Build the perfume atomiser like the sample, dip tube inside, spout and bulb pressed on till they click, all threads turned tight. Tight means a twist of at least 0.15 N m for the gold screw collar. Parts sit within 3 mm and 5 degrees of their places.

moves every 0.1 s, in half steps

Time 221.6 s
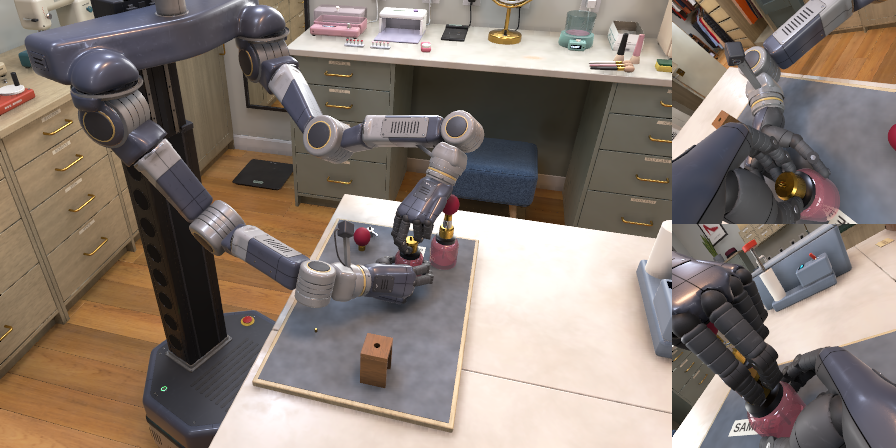C535 R536678475537538585592500460051t515514624i523580625m506579625r490543556l478541551e436667494 L537665476500600500575500566021t516471624i524435625m506436625r490457556l478458551e497632529

L497498505500518500500
Lt500492498i499505499m500504499
Lt501500500i500500501m500501500
L498500504503486500500t500502500i500498500m500499500
L498500504503462500500t500503500i500498500m500497500e470528490
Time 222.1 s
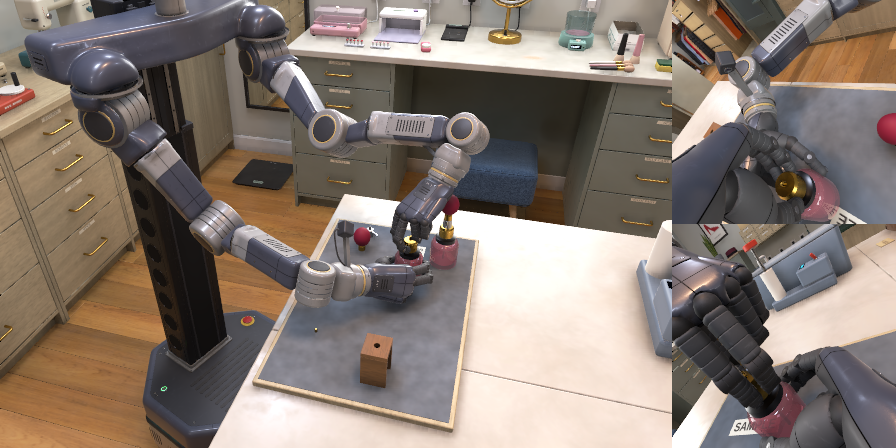C535 R536678475537538585592500460051t515514624i523580625m506579625r490543556l478541551e436667494 L537665476500600500577500564024t516473624i524433626m506434626r490457556l478458551e497631529

L498500504500436500500t500504500i500497499m500497499
L497500503500416500500t500504500i500496499m500495499r500501502l500501501
L497498503500404500500t499503500r500503503l500500503
L497498503500398500500t499502500i500498500m500497500r500502506l500501503e415552495
L496498501502394499500r500501504l501502506
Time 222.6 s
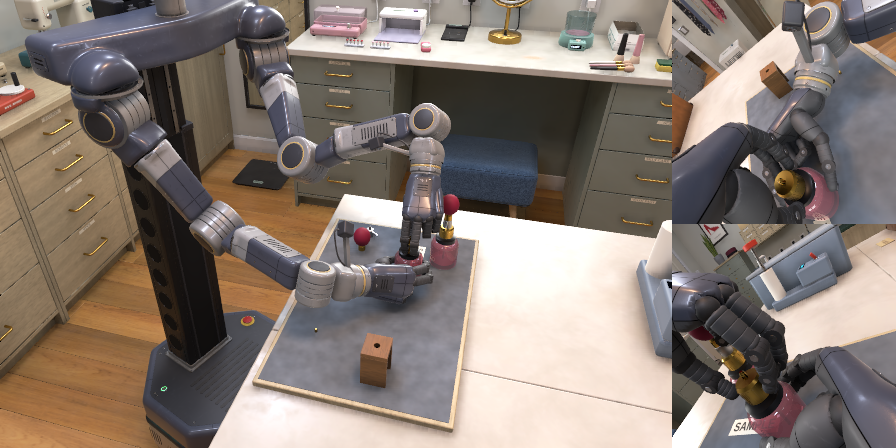C535 R536678475537538585592500460051t515514624i524580625m506579625r490543556l478541551e436667494 L537665477499600500518500598034t516477624i524428625m506428625r490459558l478459553e478646527

L496498501502394499500
L496498501499396498500r500500502l500500503e425526502
L497498500499396498500r500500502l500500502
L497498500502394499500r500500502
L499498498502394499500r500500502
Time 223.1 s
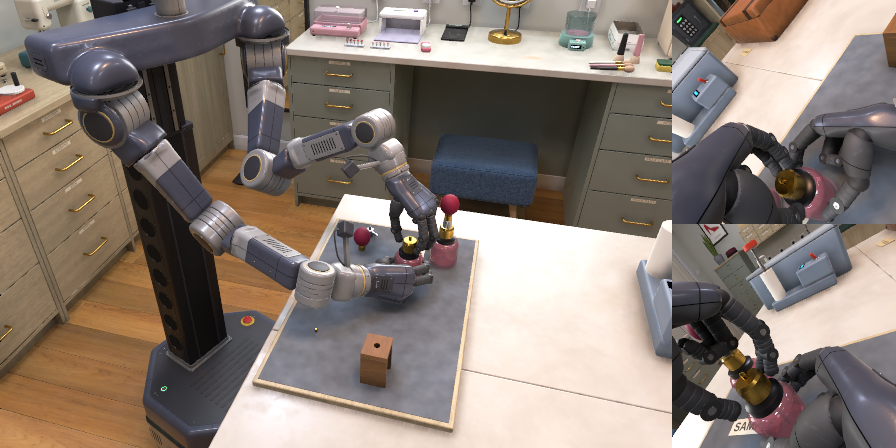C535 R536678475537538585592500460051t515514624i524580625m506579625r490543556l478541551e436667494 L536665477500600500419500559035t515478624i524428625m506428625r490460563l478460559e458653527

L497496497500404500500r500500502
Rt505545485i499475494m499476491 L497496497500422500500r500500502
L499498498502448499500t500496500i500505500m500504500
L498498501502476499500
Lt500496500i500505500m500504500
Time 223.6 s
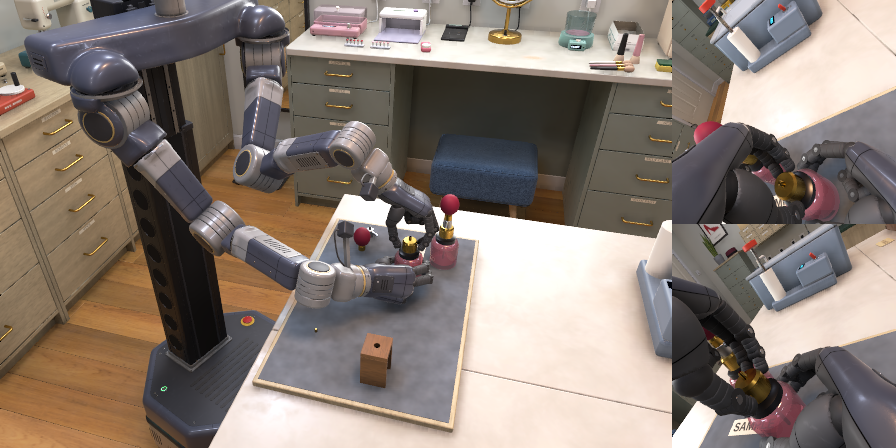C535 R536678475537538585592500460051t515514624i525580625m507579625r490543556l478541551e436667494 L536665476501600500400501501029t515475624i524432625m506431625r490460566l478461559e456648524

Lt500496500i500504500m500504500
L498500501500500500500m500504500
Lt500494498i499503499m500502499
Ri497476495m498477492 L500500503500508500500t501486496i499507498m500505498r500500497l501500498
L500500503500530500500t502481494i498509497m500507497e495506504
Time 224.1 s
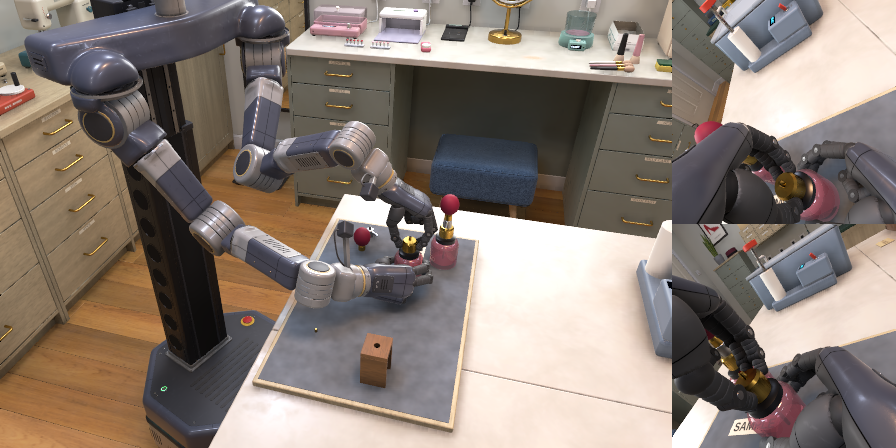C535 R536678475537538585592500460051t516514624i525580625m506579625r490543556l478541551e436667494 L536665476501600500400501503023t515472624i524434625m506434624r490460565l479461559e456649524

Rm499477492 L498498504500554500500l501500497
L498498504500574500500t501481494i498511497m500509497r500500497
Rt505546484i498475494 L501500504500586500500t501481494i499512497l500500498
L501500504500592500500t501479493i499513496m499510496r500500497l500500498
L500498503500594500500t501476492i498514496m499511496r500500497l500500498
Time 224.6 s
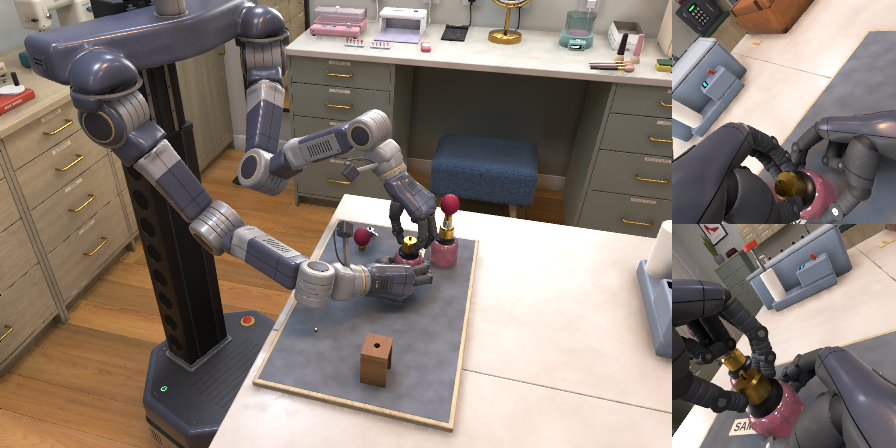C535 R535678475537538585592500460051t516514624i524580625m506579625r490543556l478541551e436667494 L536665477501600500426500567021t516471624i524435625m506435624r491460561l479460555e459653527

L500498503500592500500t502475491l500499498
L500500503498590501500t502474491i497515496m500512496r500499497l500499498e561476494
L500500503500586503500t502476492i498514496m500511496l500499498
L500498503501582502500t501478493i498513496l500499498
L500500503500578500500t500482494i498510496m500508497r499499499
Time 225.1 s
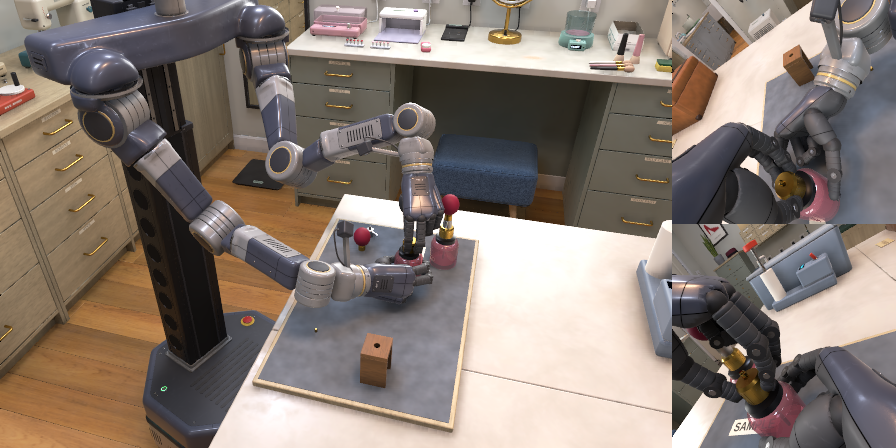C535 R536678475537538585592500460051t516514624i524580625m506579625r490543556l478541551e436667494 L536665477500600500501500600020t517471624i524435626m506435625r491459557l479459552e476647527

L500500503500570500500t499486496i499509497m500506498l500499499
L498498504500560500500t497489497i499507498m501504499r499499499
L498498504500542500500t496488497i499509498r500498499
L500500503500520500500t495485496i499510498m501506498
Rt502546484
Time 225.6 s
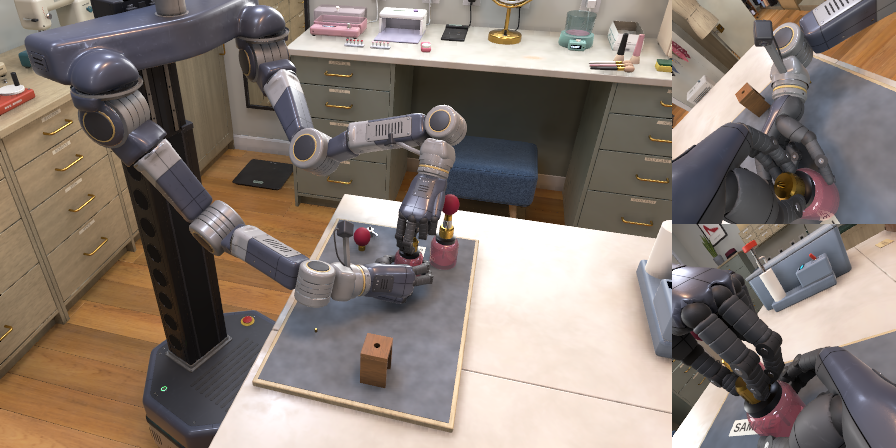C535 R536678475537538585592500460051t517514624i524580625m506579625r490543556l478541551e436667494 L537665477500600500545500589021t519471624i524435626m506435625r490457556l478458551e487640528

Lt494487496i499509498
Lt493489497i498507498m500505498
L498500501500506500500t492493498i499505499m500503499
L498500501500518500500t493494498e516480497
L500500503500526500500
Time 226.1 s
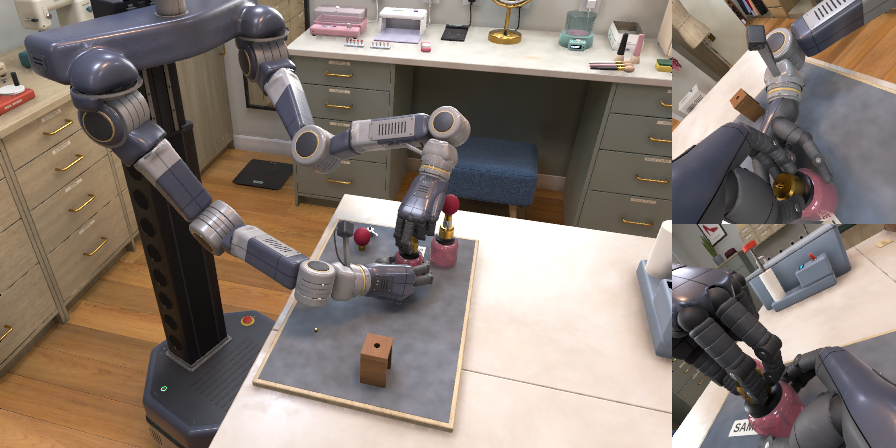C535 R536678475537538585592500460051t517514624i523580625m506579625r490543556l478541551e436667494 L536665477500600500553500585021t518471624i524435626m506434625r490457556l478458551e488639527

L501500502500528500500t494495498i499504499m501503499
L501500502500522500500t493493497m501505498
L498498501t498491498i499506498
Lt499488497i498508497m500506498
L497498503500502500500t500483495i498511496m500508497
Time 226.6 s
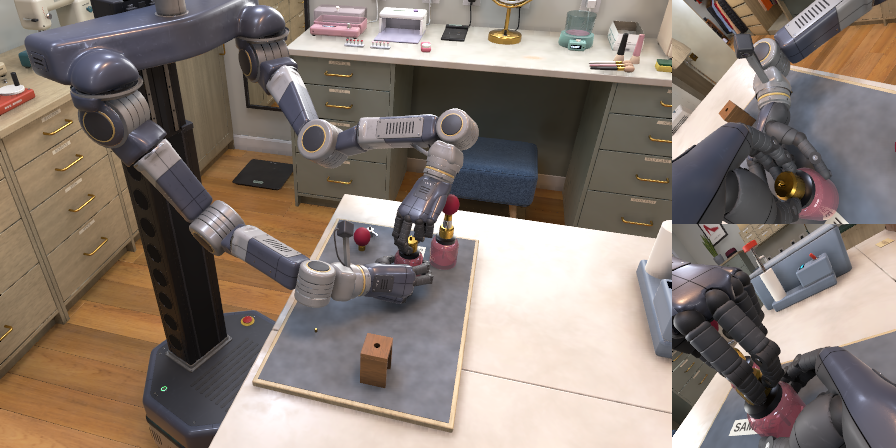C535 R536678475537538585592500460051t516514624i524580625m506579625r490543556l478541551e436667494 L537665477500600500563500578022t514471624i524435625m506435625r490457556l478458551e492635528

Lt500482495
Lt501482494m500508497
L498498501500506500500t501481494i498511497m500509497
L498498501500520500500t501482494
L500498503500530500500
